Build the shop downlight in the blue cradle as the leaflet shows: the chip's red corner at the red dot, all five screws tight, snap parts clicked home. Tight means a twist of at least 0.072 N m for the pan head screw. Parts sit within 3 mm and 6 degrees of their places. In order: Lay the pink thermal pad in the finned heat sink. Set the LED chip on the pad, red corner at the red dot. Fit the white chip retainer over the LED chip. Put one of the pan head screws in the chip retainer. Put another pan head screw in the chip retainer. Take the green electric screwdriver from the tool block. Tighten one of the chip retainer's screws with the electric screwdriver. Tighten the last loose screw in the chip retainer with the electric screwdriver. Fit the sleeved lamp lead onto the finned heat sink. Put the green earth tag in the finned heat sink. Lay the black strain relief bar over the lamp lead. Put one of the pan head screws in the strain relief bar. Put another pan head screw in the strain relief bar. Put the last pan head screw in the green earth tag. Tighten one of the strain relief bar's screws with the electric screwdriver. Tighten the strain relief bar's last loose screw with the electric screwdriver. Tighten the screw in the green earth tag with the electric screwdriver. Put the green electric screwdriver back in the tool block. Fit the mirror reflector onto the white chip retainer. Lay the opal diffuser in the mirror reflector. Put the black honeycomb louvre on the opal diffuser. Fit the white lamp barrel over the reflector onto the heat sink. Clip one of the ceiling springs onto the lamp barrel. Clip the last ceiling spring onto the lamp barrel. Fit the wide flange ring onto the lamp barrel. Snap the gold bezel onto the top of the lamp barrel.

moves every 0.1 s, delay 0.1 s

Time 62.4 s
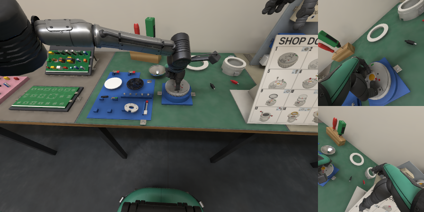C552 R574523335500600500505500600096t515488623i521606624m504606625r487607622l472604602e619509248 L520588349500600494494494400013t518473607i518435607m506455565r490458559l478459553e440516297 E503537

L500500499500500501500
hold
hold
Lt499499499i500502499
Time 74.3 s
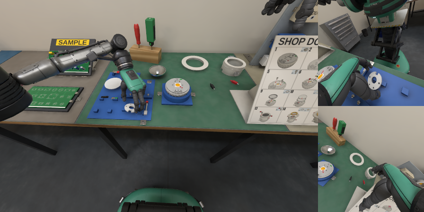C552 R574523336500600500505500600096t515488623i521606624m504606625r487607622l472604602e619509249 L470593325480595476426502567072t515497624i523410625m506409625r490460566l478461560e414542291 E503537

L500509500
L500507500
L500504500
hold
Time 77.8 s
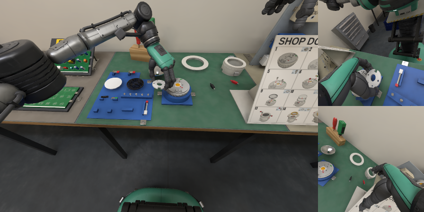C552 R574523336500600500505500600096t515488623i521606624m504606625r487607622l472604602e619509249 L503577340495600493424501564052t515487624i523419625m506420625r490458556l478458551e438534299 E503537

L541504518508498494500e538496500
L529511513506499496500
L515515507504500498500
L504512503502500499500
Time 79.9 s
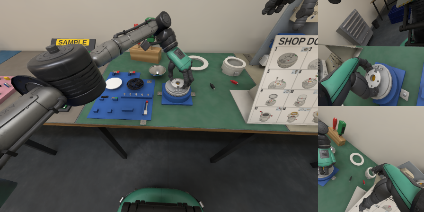C552 R574523336500600500505500600096t515488623i521606624m504606625r487607622l472604602e619509249 L521584349504600501423502564052t514487624i523419625m506420625r490457556l478458551e458536298 E503537

hold
hold
hold
Lt501495500i500502500m500502500
Lt499500500i500501500m500501500
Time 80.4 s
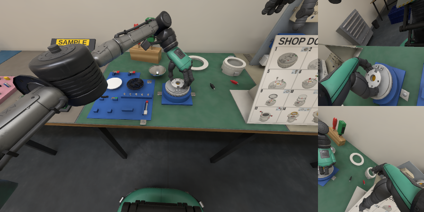C552 R574523336500600500505500600096t515488623i521606624m504606625r487607622l472604602e619509249 L521584349504600501423502564052t514487624i523419625m506420625r490457556l478458551e459536298 E503537

Lt500501500i500499500m500499500
Lt500502500i500498500m500498500
Lt500502500i500497500m500497500
Lt500503500i500497500m500497500
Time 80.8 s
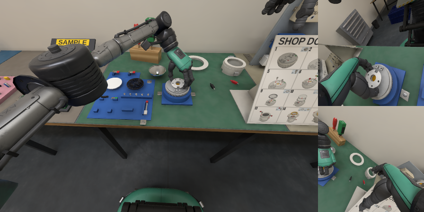C552 R574523336500600500505500600096t515488623i521606624m504606625r487607622l472604602e619509249 L521584349504600501423502564056t514488624i523417626m506418625r490457556l478458551e459536298 E503537

Lt501508500i500495500m500494500r500502503l500501503
Lt501509500r500503504
Lt501509500r500502507l501502506
Lt501506500l501501503
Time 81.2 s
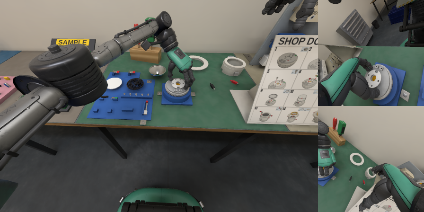C552 R574523336500600500505500600096t515488623i521606624m504606625r487607622l472604602e619509249 L521584349504600501423502564066t514494624i524412626m506412625r490459559l478459553e459536298 E503537

Lt501505500r500500504
Lt501503500l500500502
Lr500500502
Lt501501500r500500502
Lt501500500l500500502
hold
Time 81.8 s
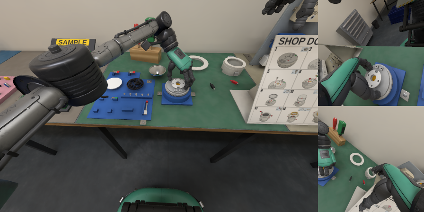C552 R574523336500600500505500600096t515488623i521606624m504606625r487607622l472604602e619509249 L521584349504600501423502564070t515497624i524412626m506412625r490460566l478461558e459536298 E503537

Lt501499500l501500501
hold
L497502501t501498500
L495502501
L495502501t501498500
L496502501
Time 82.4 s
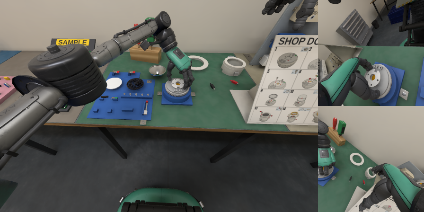C552 R574523336500600500505500600096t515488623i521606624m504606625r487607622l472604602e619509249 L520584349504600501423502564068t514495624i524412626m506412625r490460566l479460559e458536298 E503537

hold
L498502501t502500501
L497502501t502501501
hold
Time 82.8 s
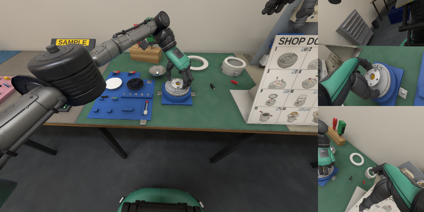C552 R574523336500600500505500600096t515488623i521606624m504606625r487607622l472604602e619509249 L519584349504600501423502564066t514493625i524412626m506412625r490460566l479460559e458536298 E503537

Lt503502500
Lt501501500
Lt500499500i500501500m500502500
Lt500494500i500504500m500504500r500500497l500500498
Lt500493500i500505500m500504500
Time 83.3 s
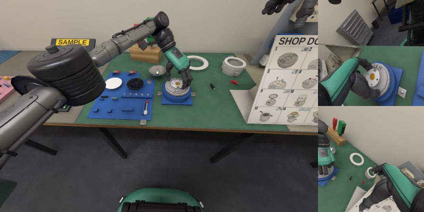C552 R574523336500600500505500600096t515488623i521606624m504606625r487607622l472604602e619509249 L519584349504600500423503564066t515494625i524412625m506412625r490460566l479460559e457536298 E503537

Lm500504500r500500497l501500497
Lt500496500i500503500r500500497
Lt500497500i500502500m500503500r500500497l500500498
Lt500498500i500501500m500502500r500499498
L500499500500499500500t500499500m500501500
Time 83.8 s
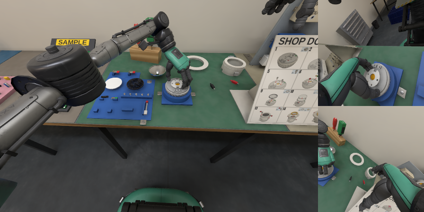C552 R574523336500600500505500600096t515488623i521606624m504606625r487607622l472604602e619509249 L519584349504600500423503564064t515493625i524414625m506414625r490460562l479460556e457536298 E503537

L500497500500498500500r500499501l500500501
L500493500500495500500t500502500i500498500m500498500r500500502l500500502
L499489499500492500500i500497500m500497500
L498488499500489500500i500498500m500498500r500500502l500500502
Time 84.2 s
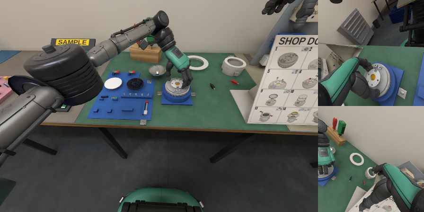C552 R574523336500600500505500600096t515488623i521606624m504606625r487607622l472604602e619509248 L519583349503600501420502560065t515494625i524413625m506413625r490459562l478460557e453535298 E503537

L498488499500489500500r500500502
L498490500500490500500r500500502l500500502
L499493500500493499500r500500502
L500496500l501500501
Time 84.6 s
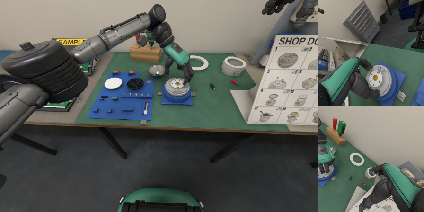C552 R574523336500600500505500600096t515488623i521606624m504606625r487607622l472604602e619509249 L518579349503600501413502550068t515495625i524412625m507412625r490459564l478460558e447535299 E503537

hold
L500499500
Lr500501501
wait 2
Lt500502500i499497500m499505499
Lt500507500i496492500m498522490
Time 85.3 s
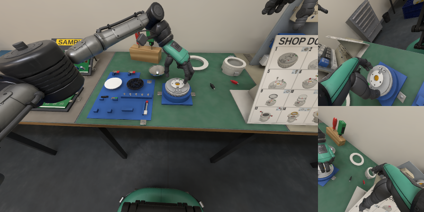C552 R574523336500600500505500600096t515488623i521606624m504606625r487607622l472604602e619509249 L518578349504600501412503547068t515495625i524412625m507412625r490460566l479460559e445535299 E503537

Lt501512500i495486500m499537472
Lt500514499i494487499m500536460
Li495493498m502521462
Lt500505499i497497499
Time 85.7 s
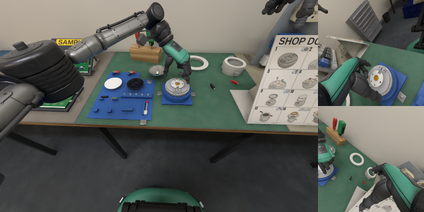C552 R574523336500600500505500600096t515488623i521606624m504606625r487607622l472604602e619509249 L518578349504600501412503547068t515507624i519397625m505449598r490460566l479460559e445535299 E503537

hold
Lt500501500m500500497
L499499499500499500500t500498501i499508502
L497494499500496500500t500492501i499514501
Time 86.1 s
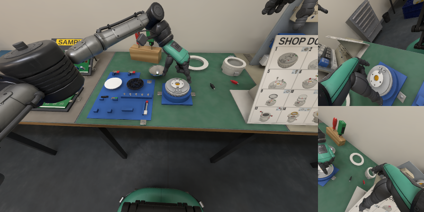C552 R574523336500600500505500600096t515488623i521606624m504606625r487607622l472604602e619509249 L518578349504600501412503547071t515512623i516395624m506457575r490460566l479460559e445535299 E503537

L493489499500492501500t500488501i500515498e483492500
L489490498500488501500t500487501i500511494e473492498
L484496497500483500500i500511486e464496497
L482500497499481500500i501511485
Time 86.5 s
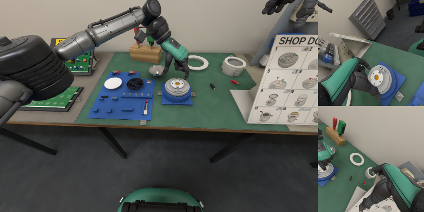C552 R574523336500600500505500600096t515488623i521606624m504606625r487607622l472604602e619509248 L516575349502600502407502538051t515501626i515412622m506456575r490460566l479460559e439532299 E503537

L481499497499480500500t500499497i501510489
L483499497499480500500t500495493i501510496
L483500497500480501500t500490485i501510499
L482502496500481501500t500489484i501511500
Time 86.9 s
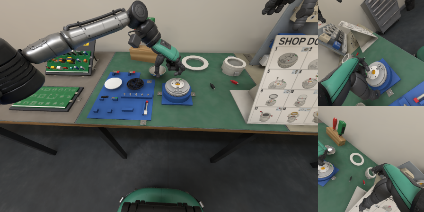C552 R574523336500600500505500600096t515488623i521606624m504606625r487607622l472604602e619509248 L509575348502600501401502511038t516494623i516426608m506456575r490460566l479460559e424532296 E503537

L482502496500481500500t501490488i501505500
L482504496499481500500t501491495i500504500e474493488
L483504497499480500500t501490498e477491488
L483505497499480500500t501490500
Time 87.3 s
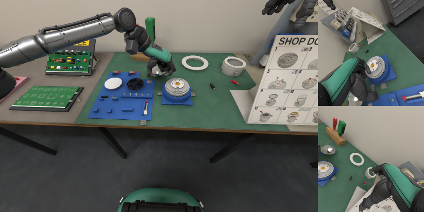C552 R574523336500600500505500600096t515488623i521606624m504606625r487607622l472604602e619509249 L501576346500600501402500481017t516479607i518436608m506457574r490460566l479460559e410529290 E503537

L482506497500480500500t501494500
L482507497500481500500t500501499i500503499m500500499r500500499
L482508497499481500500t500502500i500501500m500499500
L483511497499481500500t500498500m500500501
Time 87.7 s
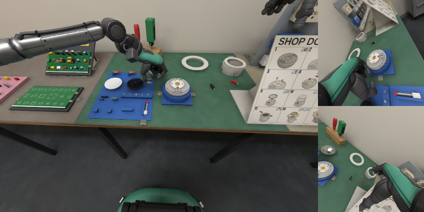C552 R574523336500600500505500600096t515488623i521606624m504606625r487607622l472604602e619509249 L494579345500600501410501457010t517472606i518437608m506457574r490460566l479460559e404528286 E503537

L484516498499481500500t500498499i500501499m500500499
L487525498499485501500t500499500i500499500m500501500e492501494
L491532498500490501500t500498500m500500501e496505497
L496531499500495500500m500500501e499508500
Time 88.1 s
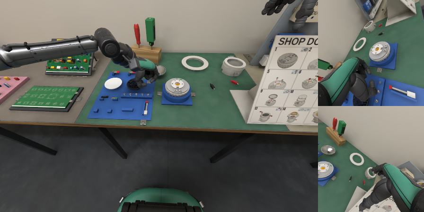C552 R574523336500600500505500600096t515488623i521606624m504606625r487607622l472604602e619509249 L488585344500600500423500436009t517471606i518438607m506457574r490460566l479460559e399528283 E503537

L498525499
L499514500
L500505500
hold
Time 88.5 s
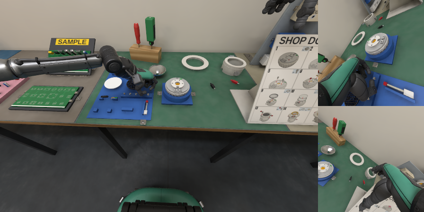C552 R574523335500600500505500600096t515488623i521606624m504606625r487607622l472604602e619509248 L487595344500600499426500433007t517469606i518437608m506457575r490460566l479460559e399531282 E503537

hold
hold
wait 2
L500502500
L500504500
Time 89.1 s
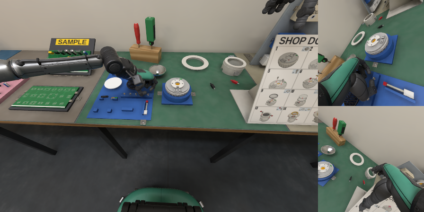C552 R574523335500600500505500600096t515488623i521606624m504606625r487607622l472604602e619509249 L487596344500600500426500433007t517469606i518437608m506457575r490460566l479460559e399531283 E503537

L499506500
L499505500
L499505500
L500504500
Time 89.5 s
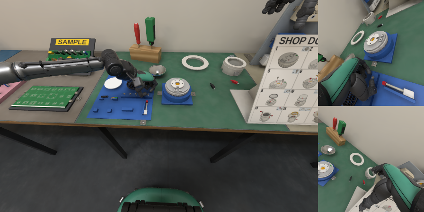C552 R574523335500600500505500600096t515488623i521606624m504606625r487607622l472604602e619509248 L487598344500600500426500433007t517469606i518437608m506457575r490460566l479460559e399532283 E503537

hold
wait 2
Lt500498500i500503500
Lt500495500i500505500
hold
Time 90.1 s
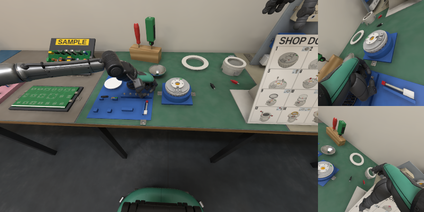C552 R574523335500600500505500600096t515488623i521606624m504606625r487607622l472604602e619509248 L487599344500600500426500433007t517469606i518437608m506457575r490460566l479460559e399532283 E503537

Li501505500
Li501505500
Lt501499500i501505500
Lt500498500i500505500
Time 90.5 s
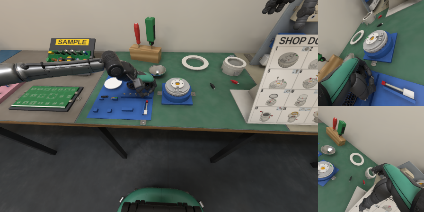C552 R574523335500600500505500600096t515488623i521606624m504606625r487607622l472604602e619509248 L487599344500600500426500433000t517464606i519444608m506457574r490460566l479460559e399532283 E503537

Lt500501499i500501499
Lt500499498i500502498m500500497r500499498l500500499
Lr500500497l500500497
Lt501497499i501503499m500500497r500500497
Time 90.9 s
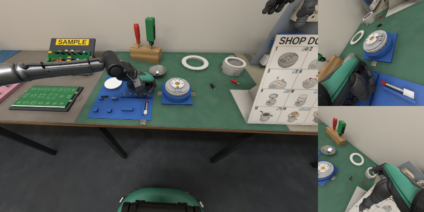C552 R574523335500600500505500600096t515488623i521606624m504606625r487607622l472604602e619509249 L487598344500600500426500433000t517465606i519446607m506457574r490460565l479460559e399532283 E503537

Lm500500497r500500497l500500498
Lm500500497r500500497l500500498
Lm500500497r500499498l500499498
Lm500500497r500499498l500499498
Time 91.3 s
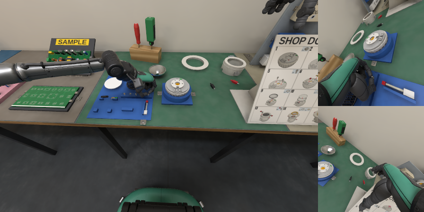C552 R574523335500600500505500600096t515488623i521606624m504606625r487607622l472604602e619509249 L487598344500600500426500433000t518465606i520446608m506457570r490460561l479460556e399532283 E503537

hold
L500497499
L500492499
L504483500
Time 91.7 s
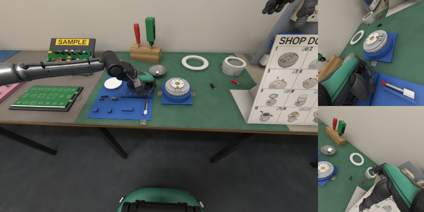C552 R574523335500600500505500600096t515488623i521606624m504606625r487607622l472604602e619509248 L487598344500600499426500433000t518465606i520446608m506457567r490459559l478459554e399532283 E503537

L512474502
L524467503e516486511
L535463505499500499500e525483516
L545465506e534484520
